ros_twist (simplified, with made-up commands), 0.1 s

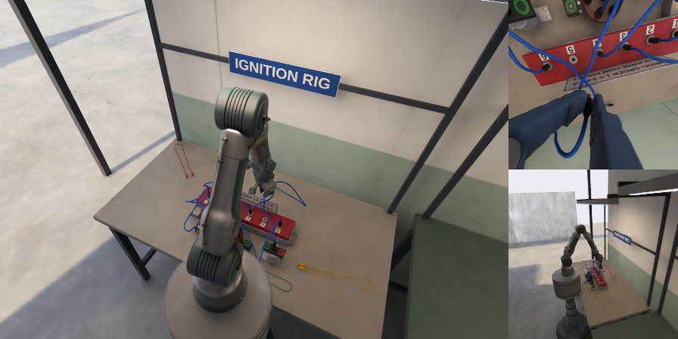R 472 -119 241, 30 -5 -95, 74 64 21, 12. Base. Camera -318 -124 1179, 70 4 -71, 8 -100 2

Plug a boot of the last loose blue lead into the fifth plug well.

twist: {linear: {x: -0.132, y: 0.055, z: -0.042}, angular: {x: -0.08, y: -0.04, z: -0.61}}
gripper: {position: 0.000}
cmd_vel: {linear: {x: 0.000, y: 0.000}, angular: {z: 0.00}}
